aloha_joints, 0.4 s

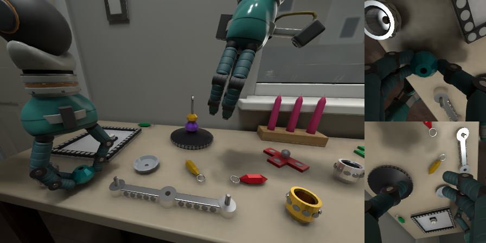R joints 114 54 -74 116 96 -77 -76, 432 -21 151, 5 19 -98, -96 28 1, 47, tips 0 -33 145, 12 31 146, -12 31 146. L joints 127 81 -123 138 -100 56 49, 350 240 28, 0 0 -100, 86 -51 0, 29, tips 0 23 145, 12 -22 146, -12 -24 147. Torso joints 395. Base. Head 10 20. Camera 189 16 201, 93 16 -34, 17 -98 0
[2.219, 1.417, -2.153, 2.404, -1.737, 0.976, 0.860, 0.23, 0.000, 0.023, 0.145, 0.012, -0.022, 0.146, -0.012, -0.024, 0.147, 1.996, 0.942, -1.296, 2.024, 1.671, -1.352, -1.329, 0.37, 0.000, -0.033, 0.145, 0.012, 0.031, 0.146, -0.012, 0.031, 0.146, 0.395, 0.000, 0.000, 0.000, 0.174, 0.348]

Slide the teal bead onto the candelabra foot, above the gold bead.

[2.350, 1.353, -2.064, 2.311, -1.487, 1.058, 0.773, 0.11, 0.000, 0.012, 0.142, 0.012, -0.014, 0.144, -0.012, -0.016, 0.144, 1.994, 0.942, -1.297, 2.024, 1.670, -1.351, -1.330, 0.37, 0.000, -0.033, 0.146, 0.012, 0.031, 0.147, -0.012, 0.031, 0.146, 0.396, 0.000, 0.000, 0.000, 0.174, 0.348]
